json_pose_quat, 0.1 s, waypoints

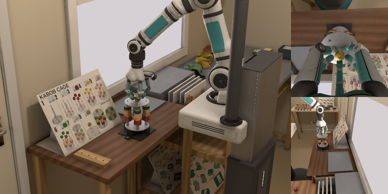R 468 77 1057, 0 0 -100, 83 56 0, 33, tips 0 -24 147, 23 -7 147, 14 19 147, -14 20 147, -23 -8 147. Base. Camera -640 1687 1918, 50 -76 -41, -84 -55 0
{"arm": {"position": [0.468, 0.077, 1.057], "rotation": [0.001, 0.467, 0.884, 0.001], "gripper": 0.033, "thumb": [0.000, -0.024, 0.147], "index": [0.023, -0.007, 0.147], "middle": [0.014, 0.019, 0.147], "ring": [-0.014, 0.020, 0.147], "little": [-0.023, -0.008, 0.147]}, "base": [0.000, 0.000, 0.000]}

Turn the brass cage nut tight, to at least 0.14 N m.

{"arm": {"rotation": [0.000, 0.154, 0.988, 0.001], "gripper": 0.032, "middle": [0.014, 0.020, 0.147]}}
